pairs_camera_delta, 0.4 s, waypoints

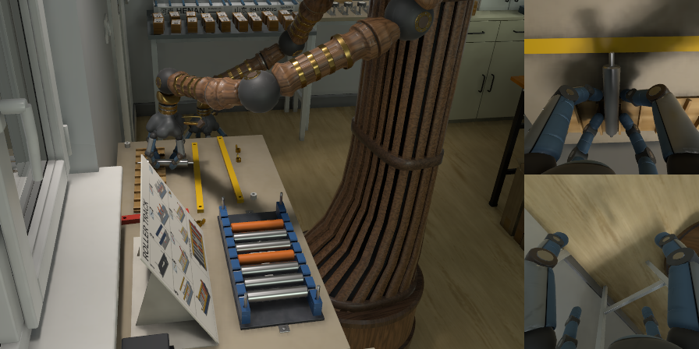R -253 -104 2481, -3 86 51, 35 49 -80, 195, tips 0 -110 179, 109 0 179, 0 109 179, -109 0 179. L -326 -48 1888, -14 86 50, 79 40 -47, 52, tips 0 35 179, 35 0 179, 0 -36 179, -36 0 179. Base. Camera 1753, 3 -86 -51

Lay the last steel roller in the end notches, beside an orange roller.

R: position x=+1 y=-1 z=+0 rotation rx=+0.0 ry=+0.0 rz=+0.1 index index_x=+0 index_y=+0 index_z=+0 middle middle_x=+0 middle_y=+0 middle_z=+0 ring ring_x=+0 ring_y=+0 ring_z=+0 | L: position x=+0 y=+0 z=+0 rotation rx=+0.0 ry=+0.1 rz=-0.8 grip=-15 thumb thumb_x=+0 thumb_y=-7 thumb_z=+0 index index_x=-5 index_y=+0 index_z=+0 middle middle_x=+0 middle_y=+9 middle_z=-1 ring ring_x=+6 ring_y=+0 ring_z=+0 | base forward=+0 left=+0 turn_left=+0.0
